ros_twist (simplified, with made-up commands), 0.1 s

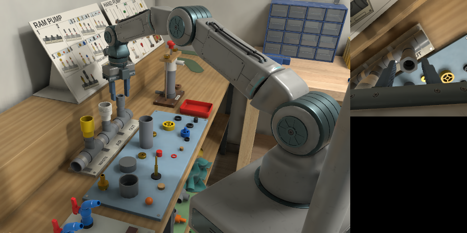R 755 38 925, 0 0 -100, 5 -100 0, 49. Base. Camera -204 589 1433, 67 -57 -48, -64 -77 4

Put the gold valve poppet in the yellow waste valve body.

twist: {linear: {x: -0.003, y: 0.003, z: 0.011}, angular: {x: 0.00, y: -0.02, z: -0.01}}
gripper: {position: 0.049}
cmd_vel: {linear: {x: 0.000, y: 0.000}, angular: {z: 0.00}}
